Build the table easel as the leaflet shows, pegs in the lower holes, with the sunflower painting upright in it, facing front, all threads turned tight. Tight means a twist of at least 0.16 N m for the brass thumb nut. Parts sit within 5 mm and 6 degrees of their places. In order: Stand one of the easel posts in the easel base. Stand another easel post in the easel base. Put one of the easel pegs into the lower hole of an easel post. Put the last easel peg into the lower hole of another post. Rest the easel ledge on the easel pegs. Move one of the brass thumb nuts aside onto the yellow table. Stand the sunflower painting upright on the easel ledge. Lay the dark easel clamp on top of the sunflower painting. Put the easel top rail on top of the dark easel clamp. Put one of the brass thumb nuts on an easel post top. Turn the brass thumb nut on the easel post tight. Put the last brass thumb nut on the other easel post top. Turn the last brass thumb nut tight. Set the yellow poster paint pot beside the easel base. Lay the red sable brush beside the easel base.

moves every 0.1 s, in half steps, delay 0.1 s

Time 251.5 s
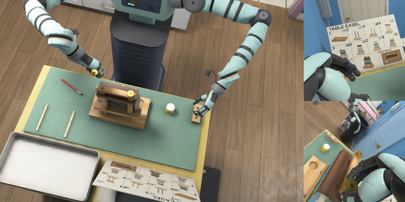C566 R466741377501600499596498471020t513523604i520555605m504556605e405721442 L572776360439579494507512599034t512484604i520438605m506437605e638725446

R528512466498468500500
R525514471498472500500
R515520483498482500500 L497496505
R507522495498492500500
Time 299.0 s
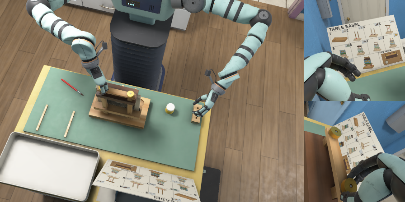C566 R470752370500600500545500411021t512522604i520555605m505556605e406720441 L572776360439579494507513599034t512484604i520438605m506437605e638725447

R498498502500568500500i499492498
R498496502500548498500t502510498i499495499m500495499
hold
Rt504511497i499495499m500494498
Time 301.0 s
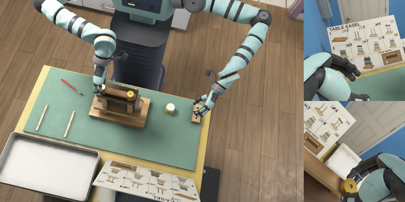C566 R470752370500600500468500405021t512522604i520556605m506555605e416707436 L572776360439579494507513599034t512484604i520438605m506437605e638725446

R499496504500518500500t506513497i499493498m500494498
R500496502500528500500t505514496i499492498
R500496502498520500500t505515496
Rm499494498
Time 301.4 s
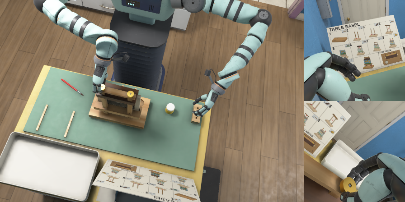C566 R470751370500600500456500410021t512522604i520556605m506555605e419704435 L572776360439579494507513599034t512484604i520438605m506437605e638725447

hold
hold
Rt505509498i499494499m500496499
Rt501503500i500498500m500499500
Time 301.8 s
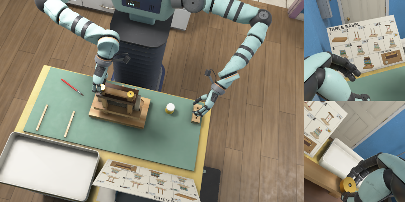C566 R470751370500600499455499411021t511522604i520556606m505555605e419704435 L572776360439579494507513599034t512484604i520438605m506437605e638725447

Rt500499500i500501500m500501500
Rt500499500i500501500m500502500
R498498502t501498500i500502500m500502500
Rt501498500i500503500m500503500
Rt501495500i500506500m500506500
Rt501495500m500506500
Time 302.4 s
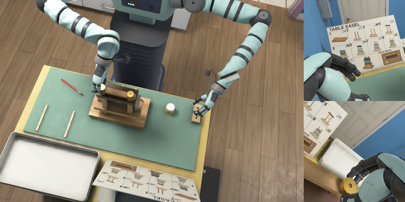C566 R470751370500600499455499411026t511519604i521559606m505558605e420704435 L572776360439579494506513599034t512484604i520438605m506437605e638725447

Ri499503500
Rt501499500
R498492502
R499478504
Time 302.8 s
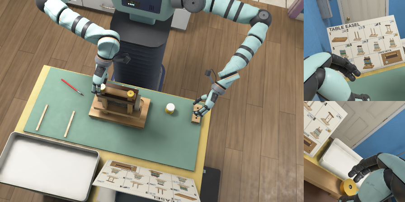C566 R470751370500600499454499411035t512515604i520563606m505563605e420704435 L572776360439579494507513599034t512484604i520438605m506437605e638725447

R499464504
R498458502502500500500
R496462503
R499476504
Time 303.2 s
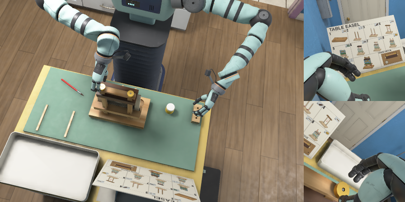C566 R470744370500600500455500411035t512516604i520563606m505563605e420700437 L572776361439579494507513599034t512484604i520438605m506437605e638725447

hold
hold
L497500505i500499500
L490514512502492502500t500506500i500493500m500494500e502510502
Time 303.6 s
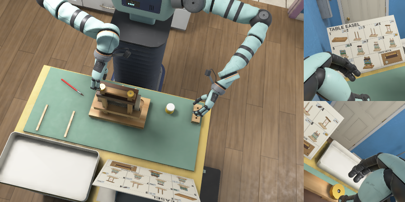C566 R470743370500600500455500411035t512516604i520563606m505563605e421700437 L572776361439579494507513599035t512484604i520438605m506437605e638725447

L482530524503484504500t500512500i500488500m500489500
L474544536505478507500t500513500i500487500m500487500
L469552541506474509500m500491500
L473550538504472507500
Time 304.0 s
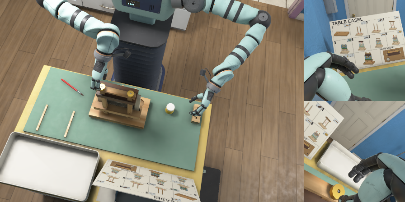C566 R470743370500600500455500411035t512516604i520563606m505563605e421700437 L568785366437577489493509599057t512495605i520426605m506426605e640735449

L476544533502474508500
L476544533504476507500
R496498503 L474548536504474507500
L471552538504472507500
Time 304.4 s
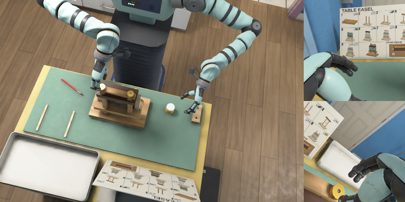C566 R470743370500600500455500411035t512516604i520563606m505563605e421700437 L563796373436574478474505596062t512498604i520423605m506423605e638757456

L469552539505472507500e464600534
L474542534503478505500e467576527
L481532526503484504500
L489516514
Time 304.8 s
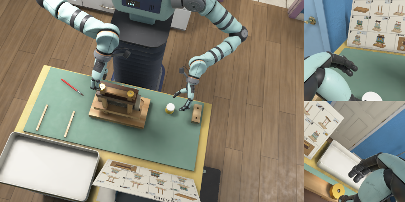C566 R470743370500600500455500411035t512516604i520563606m505563605e421700437 L558806380437571468456501590062t512498604i520423605m506423605e631774464

L497502505500498502500
hold
L498496502
L496500503
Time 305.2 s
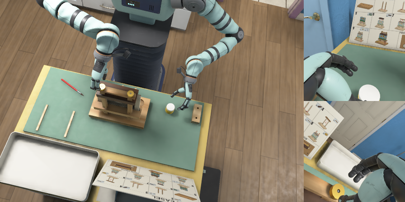C566 R470743370500600500455500411035t512516604i520563606m505563605e421700437 L557808381437571467454500589062t512498604i520423605m506423605e630775464

L492512500
L489524496
L487530496
L487530496
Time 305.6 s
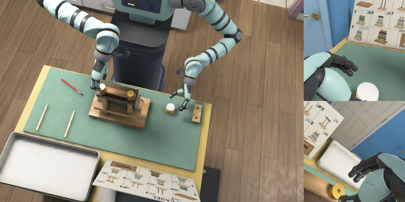C566 R470743370500600500455500411035t512516604i520563606m505563605e421700437 L555813380437571468454500589062t512498604i520423605m506423605e627779464

L487526496
L489524498t501497500i500504500m500503500
L489522498t501495500i500506500m500505500
L489520498i500506500e487510494
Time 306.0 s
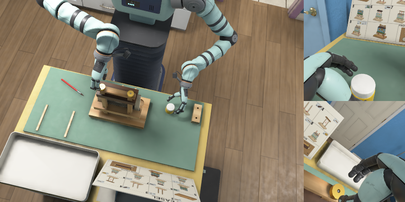C566 R470743370500600500455500411035t512516604i520563606m505563605e421700437 L553818379437571468454500589060t512497604i520425605m506424605e624783465

L494510499t500495500i500506500m500505500e493504493
Lt500495500i500505500m500505500e497502496
Lt500495500i500505500m500505500
Lt500496500i500505500m500505500
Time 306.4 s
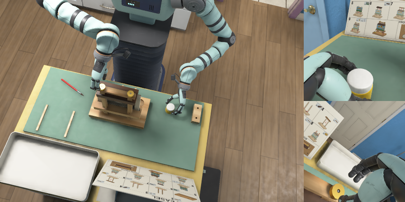C566 R470743370500600500455500411035t512516604i520563606m505563605e421700437 L552821378437571468454500589047t513491604i520432605m506431605e623784464

Lt500496500i500505500m500505500
Lt500496500i500499500m500505500
Lt500501500i500498500m500505500
Lt500497500i500502500m500501500
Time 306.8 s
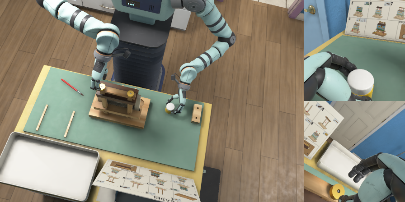C566 R470743370500600500455500411035t512516604i520563606m505563605e421700437 L552821378437571468454500589041t513488605i520434605m505435606e623784464

Lt500490499i499506500m500504499
Lt501483497i499509499m500506498
Lt501483497i499508499m500507498
L498498502t501482497i499509499m500509498
Lt501483497
L498494502
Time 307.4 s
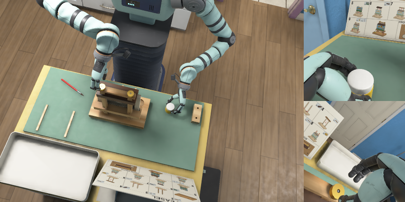C566 R470743370500600500455500411035t512516604i520563606m505563605e421700437 L552821378437571468454500589038t513486604i520436606m506436605e623784464

L498484502
L500472502
L500468502
L498470502
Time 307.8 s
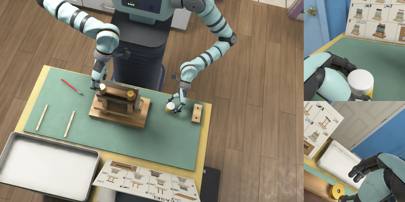C566 R470743370500600500455500411035t512516604i520563606m505563605e421700437 L552816378437571468454500589038t513486604i520437606m506436606e624783463

L498482502
L498492502
hold
hold
L482484503
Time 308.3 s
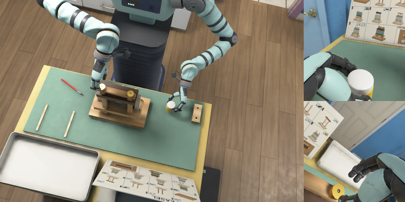C566 R470743370500600500455500411035t512516604i520563606m505563605e421700437 L552815378437571468454500589038t513486605i520437606m506436606e624782463

L464470505e486508478
L447458509500502500500
L433452511502504500500
L431458510502504498500
